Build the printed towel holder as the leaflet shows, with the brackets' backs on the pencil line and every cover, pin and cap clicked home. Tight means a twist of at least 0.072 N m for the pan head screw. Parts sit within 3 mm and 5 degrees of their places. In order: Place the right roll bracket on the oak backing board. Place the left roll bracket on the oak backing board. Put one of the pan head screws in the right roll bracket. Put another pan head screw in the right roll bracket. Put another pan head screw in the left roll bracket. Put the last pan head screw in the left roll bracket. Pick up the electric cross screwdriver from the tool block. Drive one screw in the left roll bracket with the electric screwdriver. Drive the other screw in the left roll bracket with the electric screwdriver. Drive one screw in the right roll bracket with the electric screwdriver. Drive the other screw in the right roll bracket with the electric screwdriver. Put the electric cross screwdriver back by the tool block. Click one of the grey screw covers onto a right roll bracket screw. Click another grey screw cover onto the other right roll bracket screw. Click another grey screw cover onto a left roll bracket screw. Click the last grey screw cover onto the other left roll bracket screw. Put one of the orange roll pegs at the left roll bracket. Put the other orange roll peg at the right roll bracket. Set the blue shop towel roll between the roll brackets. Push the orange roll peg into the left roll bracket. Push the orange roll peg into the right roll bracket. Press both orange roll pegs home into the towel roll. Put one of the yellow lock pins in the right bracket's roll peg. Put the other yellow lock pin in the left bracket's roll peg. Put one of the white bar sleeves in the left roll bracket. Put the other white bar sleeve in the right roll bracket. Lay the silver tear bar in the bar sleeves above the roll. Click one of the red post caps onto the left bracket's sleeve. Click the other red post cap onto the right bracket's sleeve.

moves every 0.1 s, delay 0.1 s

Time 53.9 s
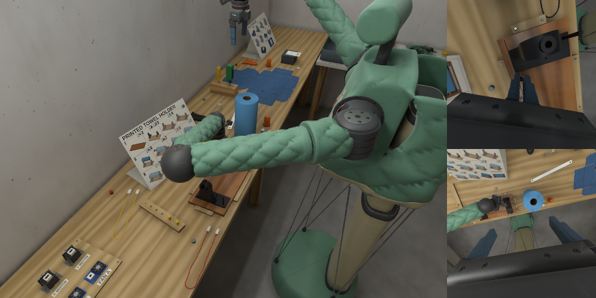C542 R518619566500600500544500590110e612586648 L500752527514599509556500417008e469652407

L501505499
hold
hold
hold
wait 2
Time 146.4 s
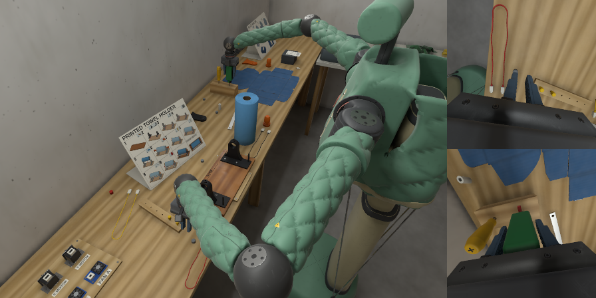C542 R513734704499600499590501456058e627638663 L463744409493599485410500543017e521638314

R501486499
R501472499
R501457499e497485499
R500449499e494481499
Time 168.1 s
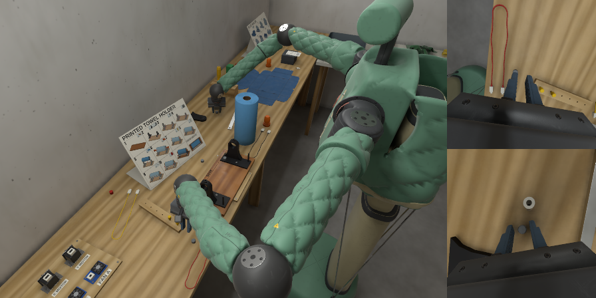C542 R490770648498593537600501505032e594645650 L463744408493599485410500543017e521638314

R502499500
hold
hold
hold
hold
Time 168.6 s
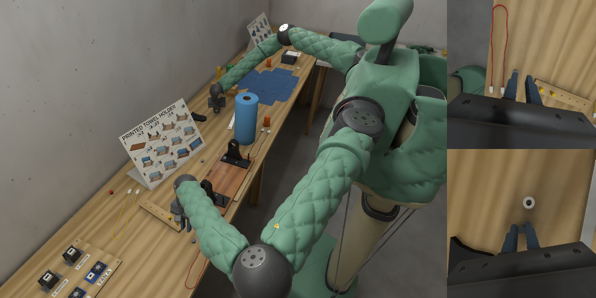C542 R490770648498593537600500505017e593645650 L463744408493599485410500543017e521638314

R501488497500501500500
R501477492
R501466480500503500500
R501462469500504500500
R500462458500505500500
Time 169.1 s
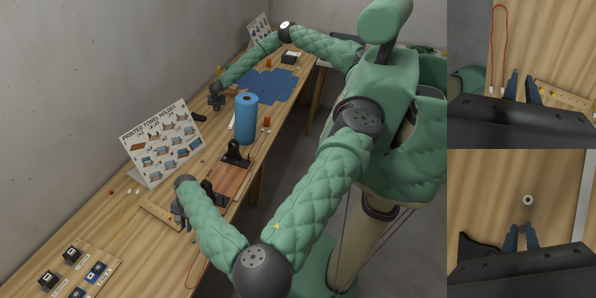C542 R490760642499593538600501502017e594639651 L463744409493599485410500543017e521638314

R500466453500506500500e482487490
R501472450500506500500e479488488
R501474449500505500500
R503478448500505499500
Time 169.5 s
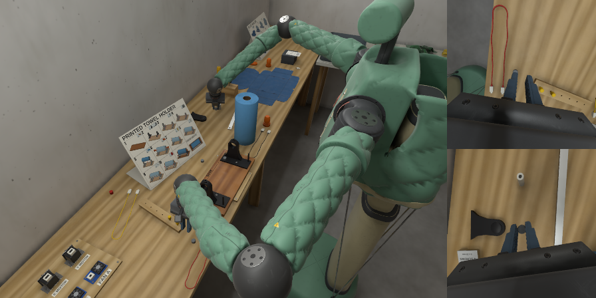C542 R490747622501593538600501495017e589632648 L463744408493599485410500543017e521638314

R502477446500506500500
R503480444499506500500
R504482445499505500500e471496480
R505483444500506499500
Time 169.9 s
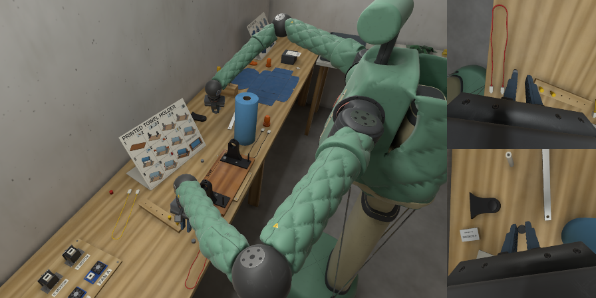C542 R490738599504593537599501487017e580629642 L463744408493599485410500543017e521638314

R505484444500506499500
R505486443500506500500
R506487444500505500500
R508490444499505500500
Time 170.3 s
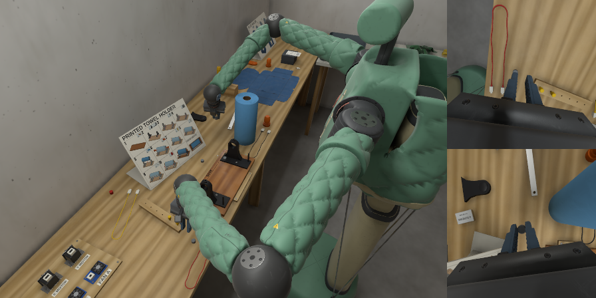C542 R492732575508592537598500478017e569628634 L463744408493599485410500543017e521638314

R508491444499505500500e470503473
R510494443500506500500e467504468
R511496443500506500500
R514501444500505500500
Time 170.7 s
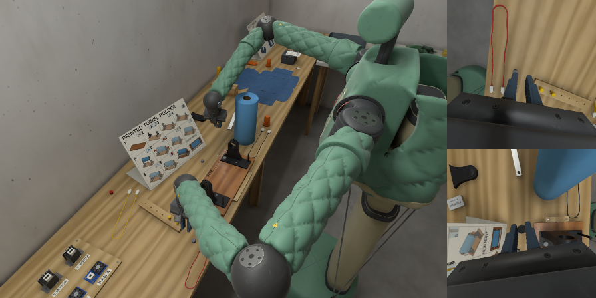C542 R495730551511592537596500471017e557629623 L463744408493599485410500543017e521638314

R516503445499505500500
R522512448499505500500
R525519455500506500500
R530529466500506500500
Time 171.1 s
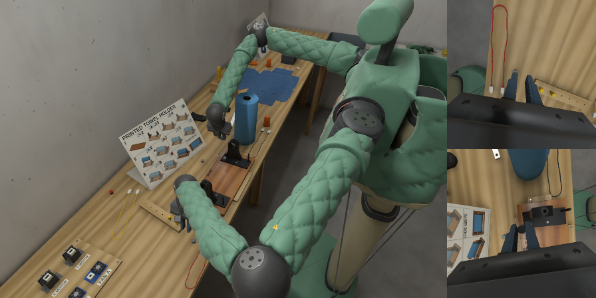C542 R502733528514593535593500464017e548635612 L463744408493599485410500543017e520638314

R532536479500505500500e491529487
R531537493499504500500e498526496
R526532503
R518524507
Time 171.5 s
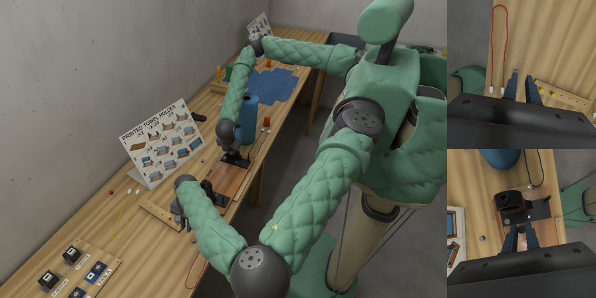C542 R514748521516593534590500457017e547645610 L463744408493599485410500543017e520638314

R513519507500501500500
R507513504
R504510501
R502506500
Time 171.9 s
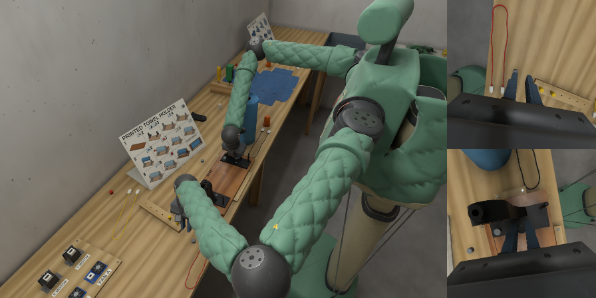C542 R518756523516593534590500456017e548649611 L463744408493599485410500543017e520638314

hold
hold
hold
hold
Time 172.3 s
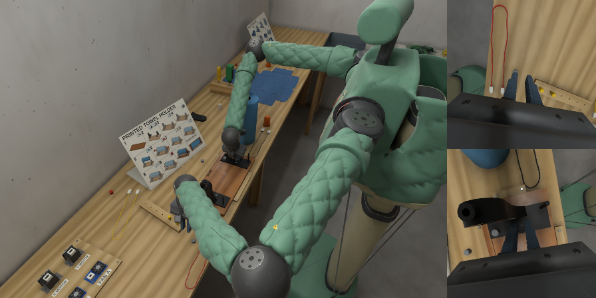C542 R518757523516593534590500457017e548650611 L463744408493599485410500543017e520638314

hold
hold
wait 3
R502504501
R502510502
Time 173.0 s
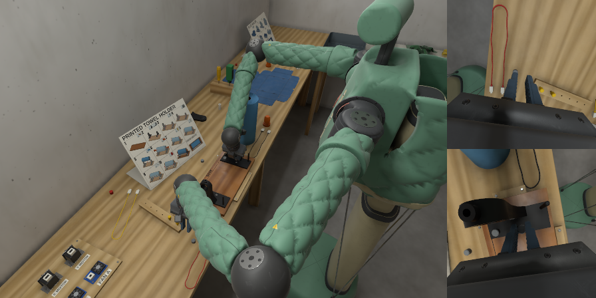C542 R518757523516593534590500456017e548650611 L463744408493599485410500543017e520638314

R501512501
R500509501
R501508501
R502507501
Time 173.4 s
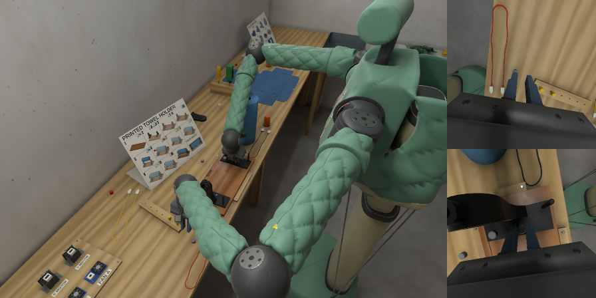C542 R518762523517593534590500456017e548653610 L463744408493599485410500543017e520638314

hold
hold
hold
R502501500500500500510
hold
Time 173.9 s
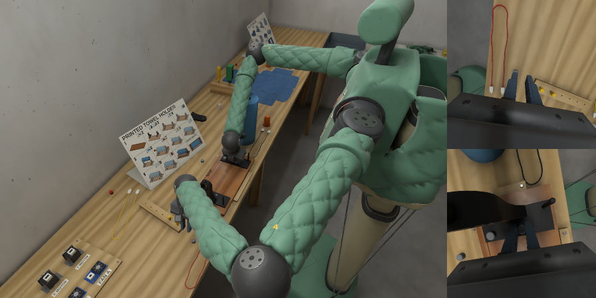C542 R518763523516593534590500457017e548654610 L463744408493599485410500543017e520638314

hold
hold
R501494501
R501488501
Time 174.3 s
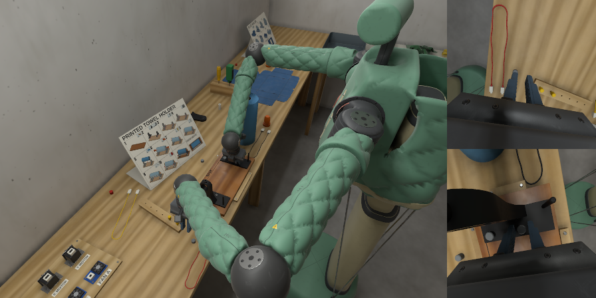C542 R518764523516593534590500457027e548654610 L463744408493599485410500543017e520638314

R502486501
R503490502
R502494503
hold
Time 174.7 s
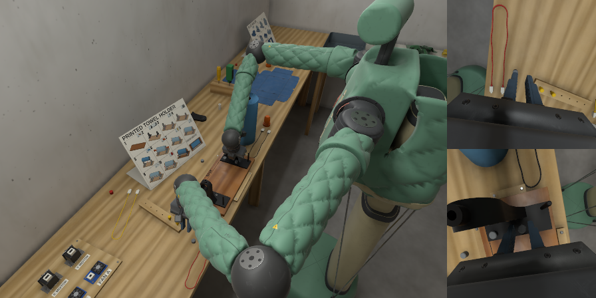C542 R518759524516593534590500457027e548651611 L463744408493599485410500543017e520638314

R501498501
R501499500500500501473
hold
R502499500500500500500
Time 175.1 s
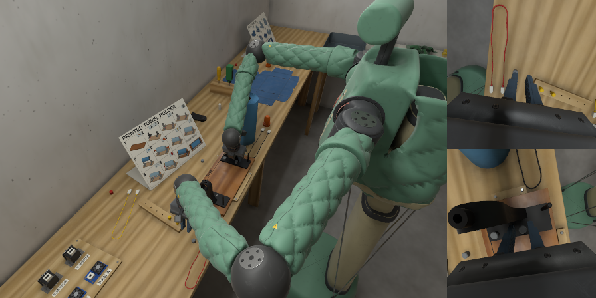C542 R518759524516593534590501457005e549651611 L463744408493599485410500543017e520638314

hold
hold
R501502501
R501506501
R502508501
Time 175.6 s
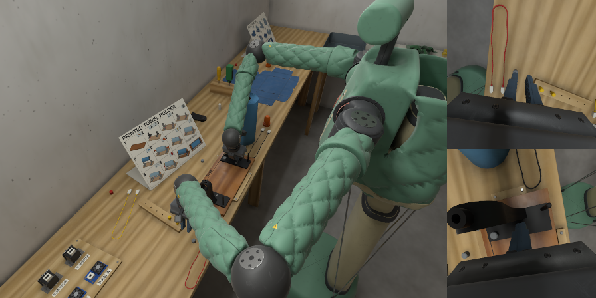C542 R518760524516593534590500457000e549652611 L463744408493599485410500543017e520638314

R502507502
R503510502
R503512503
R502513503
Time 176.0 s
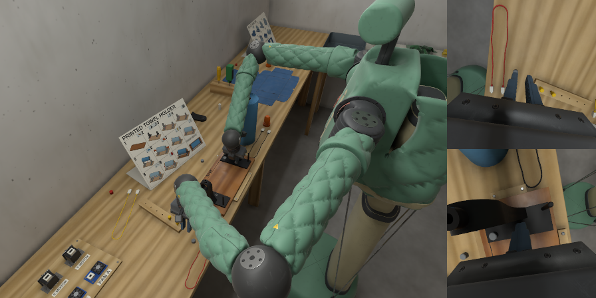C542 R518761524516593534590501457000e548652611 L463744408492599485410500543017e520638315

R503515503
hold
hold
hold
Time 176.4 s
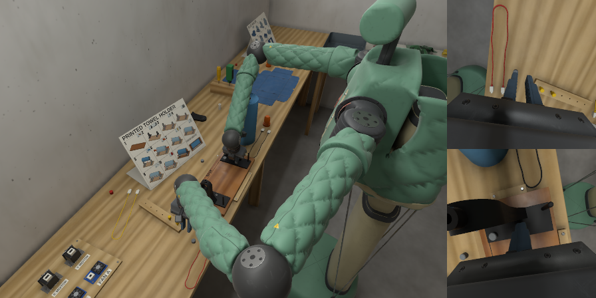C542 R518761524516592534590500457000e548653611 L463744408492599485410500543017e520638315

hold
R502510503
R502505502
R502500501
R502497501
R502496500
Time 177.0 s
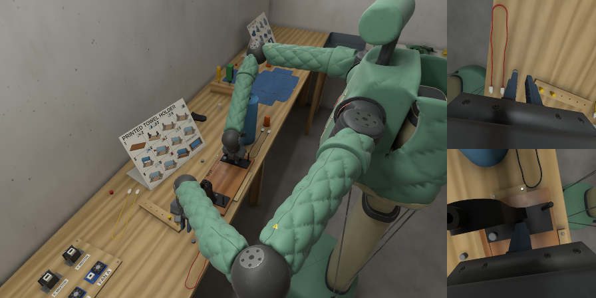C542 R518761524517593534590500457000e549652611 L462744409493599485410500543017e520638315

R502496500500500501527
hold
hold
hold
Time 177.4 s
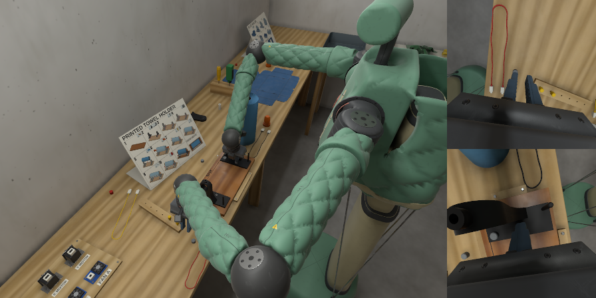C542 R518760524516593534590500457013e549652611 L463744408492599485410500543017e520638314

hold
hold
R501500500
R501502498
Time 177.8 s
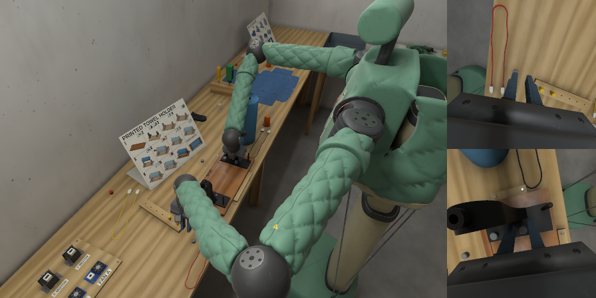C542 R518760524516593534590500457027e549652611 L463744408493599485410500543017e520638314

R501505497
R501506498
R501505499
hold
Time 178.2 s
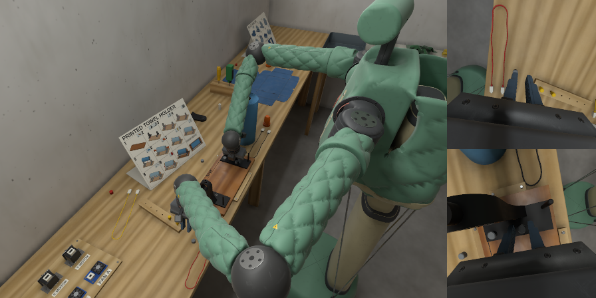C542 R518762523516593534590500456027e548654610 L463744408493599485410500543017e520638314

R501500501
R501499501500500500473
hold
hold
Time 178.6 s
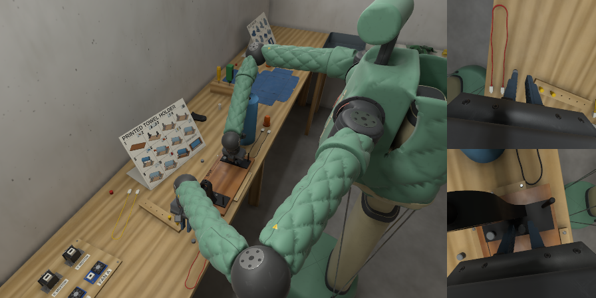C542 R518763523516593534590500457027e548654610 L463744409493599485410500543017e520638314

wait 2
R501498501
R501497501
hold
R501496500
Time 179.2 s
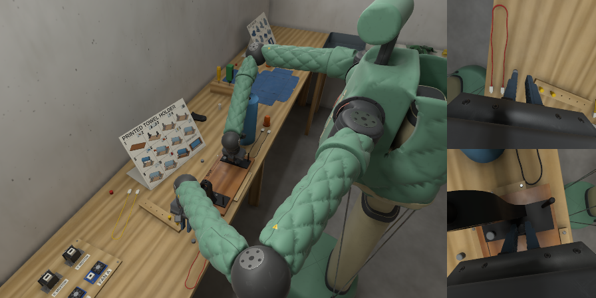C542 R518763523516593534590500456017e548654610 L463744408493599485410500543017e520638314

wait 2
R501496500500500500512 L497498513499502500500
R502494500 L493499527499504501500
R502486500e497491498 L492498542499505501500
R503476498 L494497550498506501515
